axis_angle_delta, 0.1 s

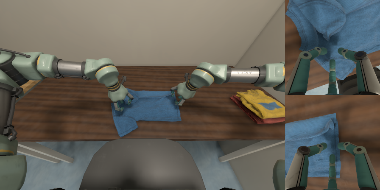R 509 -209 856, 33 13 -93, -57 -76 -31, 34, tips 0 -25 146, 22 12 146, -21 12 146. L 455 104 862, 13 -14 -98, 19 -97 16, 34, tips 0 25 147, 21 -13 146, -21 -12 146. Base. Head 0 45. Camera 114 1 1285, 70 0 -71, 0 -100 0

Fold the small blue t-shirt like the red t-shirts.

right position: -0.7 -0.3 0.4; rotation: 0.35 -0.93 -0.05 0.6; gripper: 3.4; thumb: 0.0 0.1 0.0; index: 0.0 0.0 0.0; middle: 0.0 0.0 0.0
left position: -0.7 -0.2 0.4; rotation: 0.28 -0.96 0.00 0.6; gripper: 3.4; thumb: 0.0 0.0 0.0; index: 0.0 0.0 0.0; middle: 0.0 0.0 0.0
base: -1.5 -0.4 -0.1
